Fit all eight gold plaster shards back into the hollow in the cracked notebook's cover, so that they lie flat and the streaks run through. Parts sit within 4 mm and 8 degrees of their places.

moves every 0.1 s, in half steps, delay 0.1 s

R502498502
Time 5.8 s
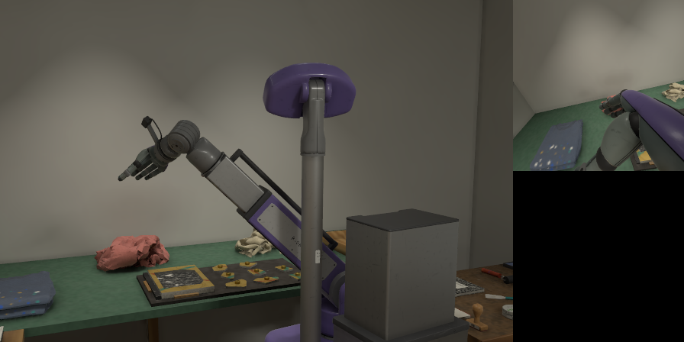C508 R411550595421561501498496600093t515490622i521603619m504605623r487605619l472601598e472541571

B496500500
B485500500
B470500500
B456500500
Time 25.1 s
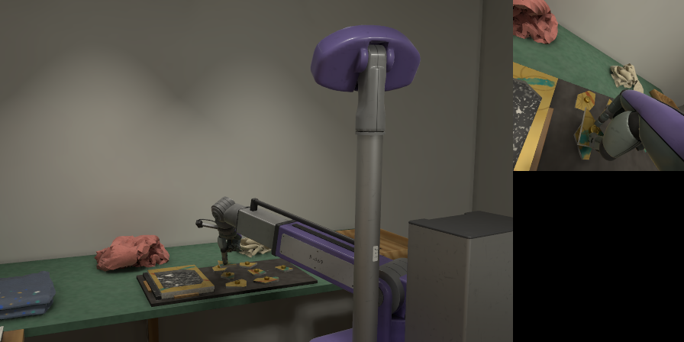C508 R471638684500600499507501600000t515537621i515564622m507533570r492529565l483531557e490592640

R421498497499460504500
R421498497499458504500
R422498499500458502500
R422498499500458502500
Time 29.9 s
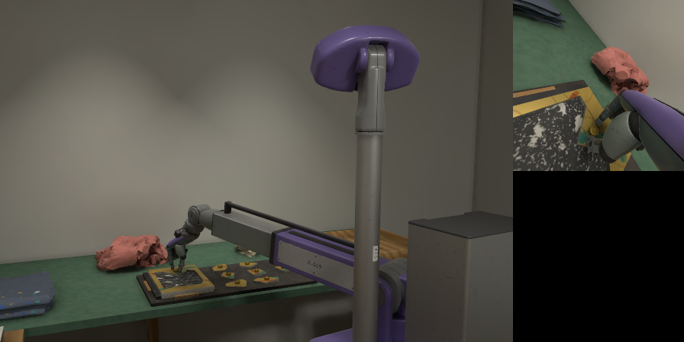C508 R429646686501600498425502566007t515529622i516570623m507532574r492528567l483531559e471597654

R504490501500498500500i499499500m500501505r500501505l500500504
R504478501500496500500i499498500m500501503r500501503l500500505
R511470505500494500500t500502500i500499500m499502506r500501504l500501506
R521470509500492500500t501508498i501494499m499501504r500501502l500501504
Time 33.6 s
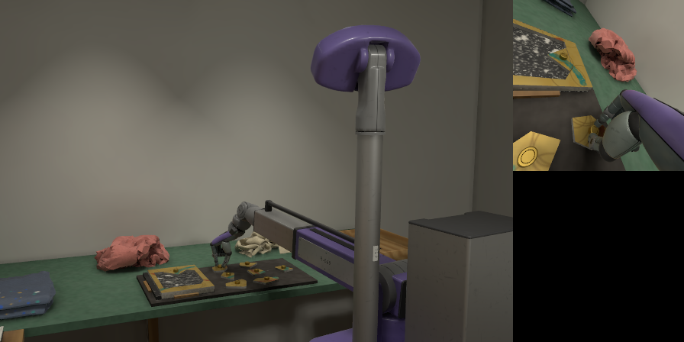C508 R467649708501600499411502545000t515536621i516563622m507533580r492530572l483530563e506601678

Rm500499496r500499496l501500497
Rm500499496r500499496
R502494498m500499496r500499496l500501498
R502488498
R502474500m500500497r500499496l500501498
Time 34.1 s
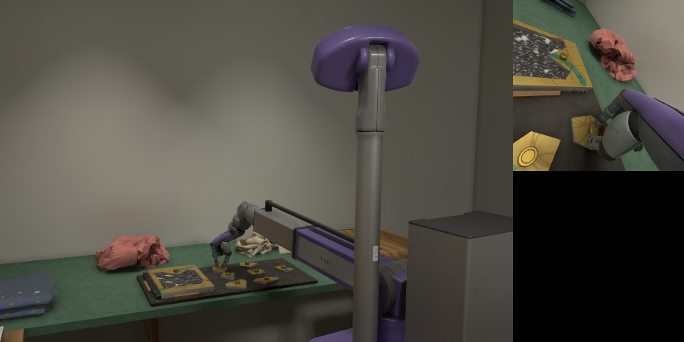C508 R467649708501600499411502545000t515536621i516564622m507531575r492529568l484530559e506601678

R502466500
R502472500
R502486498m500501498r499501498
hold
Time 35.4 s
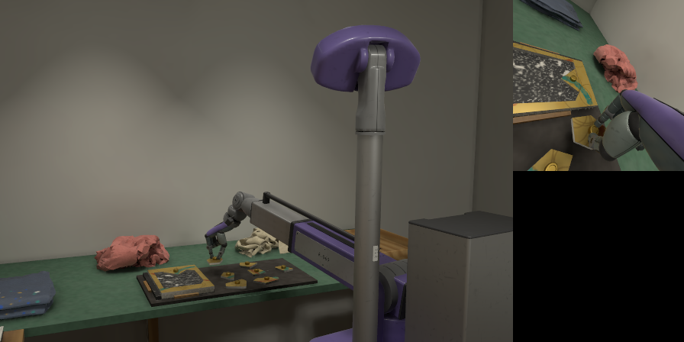C508 R462639694502600499409502541000t515536621i516564622m507532570r492529564l483531557e501592664

R463498398
R463498398500496500500
R465498406500494502500
R471498420500494502500
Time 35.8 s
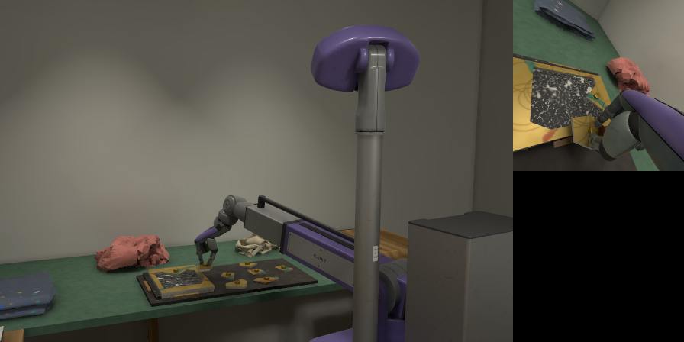C508 R455639677502600500408502539000t515536621i516564622m507532570r492529564l483531557e497592651

R479504438498494502500
R484510453498494500500
R492518474
R495520485
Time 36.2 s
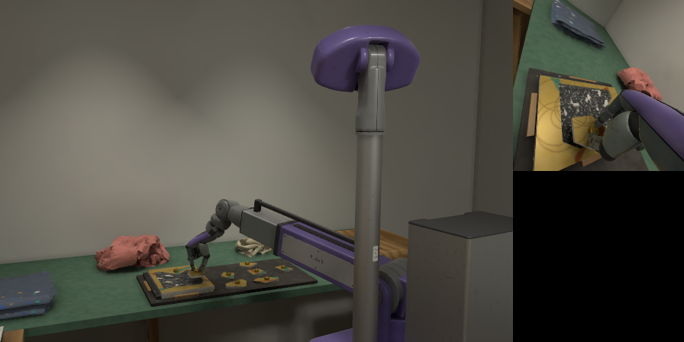C508 R450640664502600500406502535000t515536621i516564622m507532570r492529564l483531557e494593640

R501516494
hold
hold
R502496500
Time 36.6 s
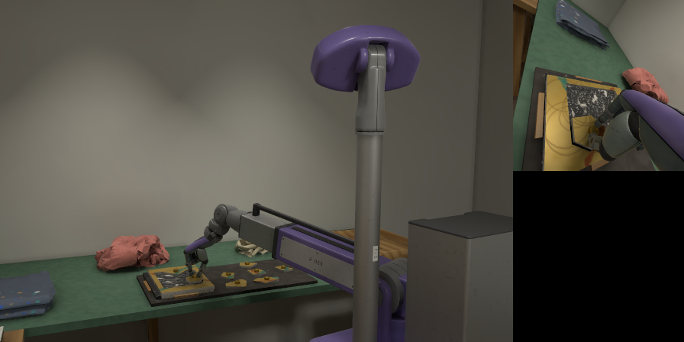C508 R449643662502600499406502534000t515536621i516564622m507532570r492529564l483531557e493596639

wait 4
R502500500500498502500
R502504500
R502506500
R502506498
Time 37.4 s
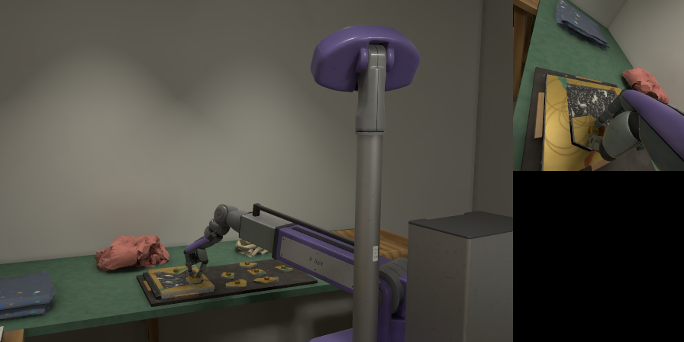C508 R449644662501600499406501533000t515536621i516564622m507532570r492529564l483531557e494597639

R502506498
R504506499
R507504497
hold
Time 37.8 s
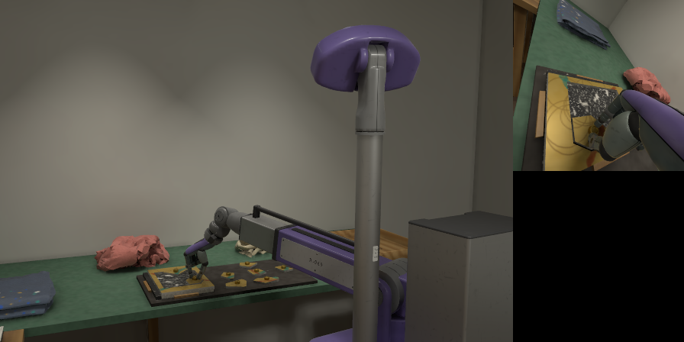C508 R449645662501600499406501533000t515536621i516564622m507532570r492529564l483531557e494598639

R507498497
hold
hold
hold
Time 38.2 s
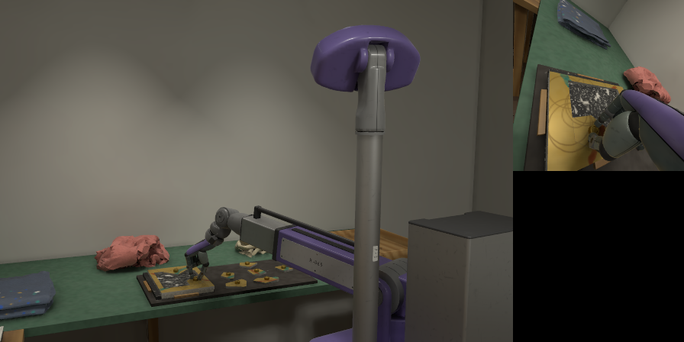C508 R450645662501600499406501533000t515537621i515564622m507532570r492529564l483531557e494598639

R502500498t501504499i501495499r500500499
Rt500499500i500499500r500500499
Ri500501500r499500500
Rt500499500r499500500
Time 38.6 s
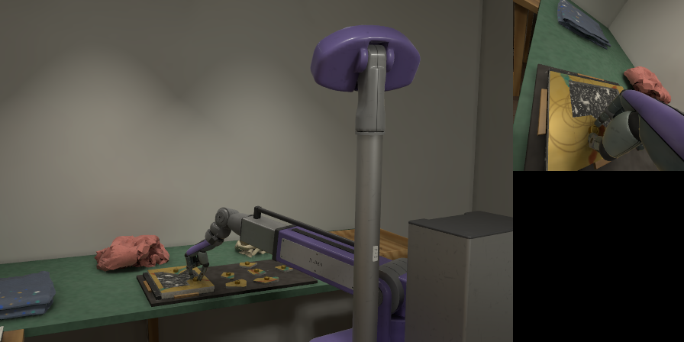C508 R450646662501600499406501533000t515536622i515565623m507532570r492529564l483531557e494598639

Rt500499500i500501500r500500499
Rt500499500r500500499
Rt500497500i500503500
Ri500502500
Rt500497500m500500502r500500501l500500501
Rt500495500i500501500m500501507r500500503l500500506
Rt500495500r499502509l500500505
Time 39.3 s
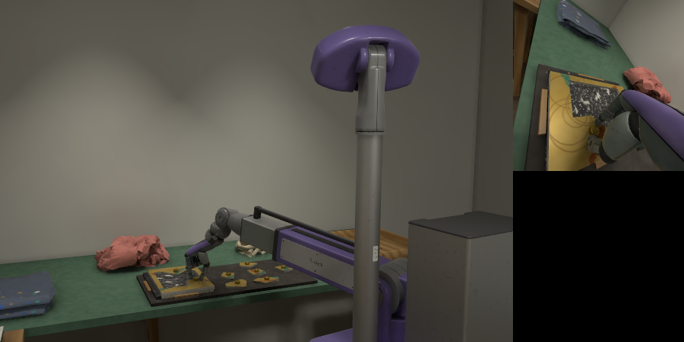C508 R450646662501600499406501533003t515532622i515568623m507532571r492528565l483531557e494598639

R504492501m499502511l500501509
R504480501i500499500m499502507r499501505l500500504
R512472503500498500500t500501501i500497500m499503510r500502506l499501508
R525468506500496500500t500504500i500496500m500502505r500501503l500501505
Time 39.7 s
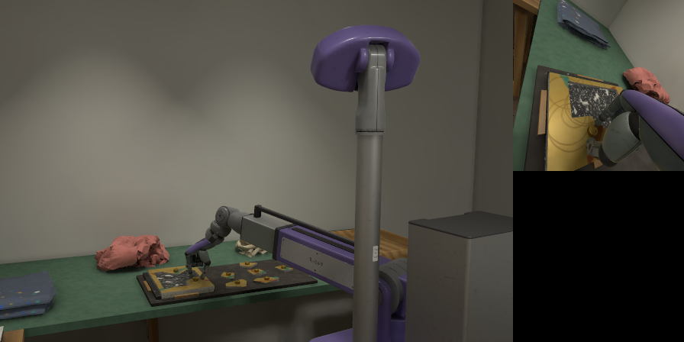C508 R450644662501600499406501533009t515528622i515568623m506534582r491530574l482531565e495597639

R549476509500494500500t500501500i499499500m500502504r500501503l500501505
R573486514500494500500
R592494518500494500500
R605496523500494500500
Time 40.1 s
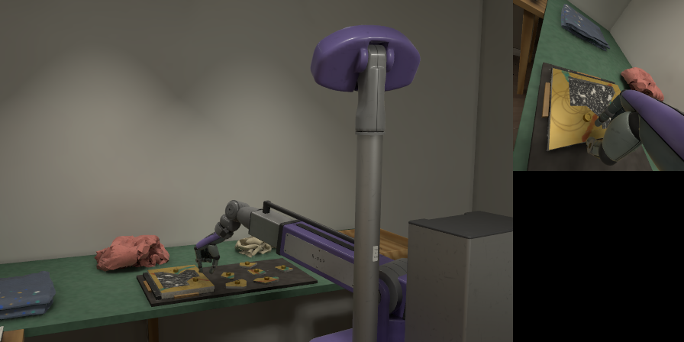C508 R462640664501600500404501529008t515529622i515567623m506537586r491531578l482532570e506594641

R613498525
R617498526500496498500i500499500
R620498524500494498500
R618498524500494498500
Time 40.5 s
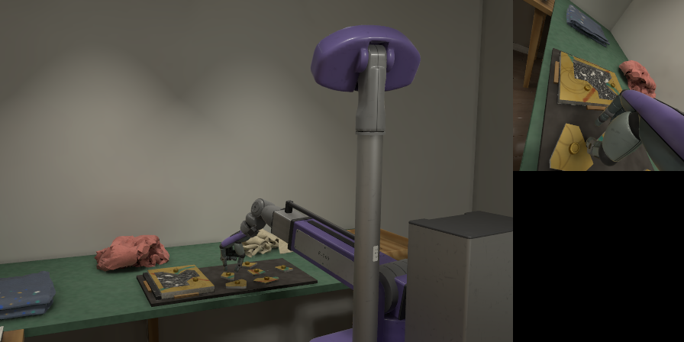C508 R481640668501600500404501527008t515529622i515567623m506537587r491531578l482532570e520594644

R614500523500494500500
R602500523500494498500
R584504519498494498500
R562512514498496498500
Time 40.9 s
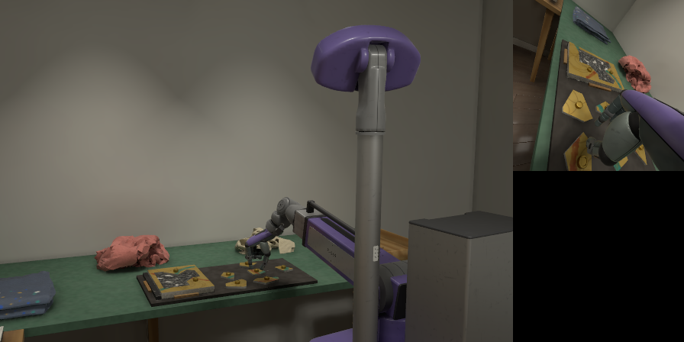C508 R503640673501600500403501522008t515529622i515566623m506537587r491531578l482532570e541594648

R543522510500496498500
R525526506500496498500
R512520503
R506510501
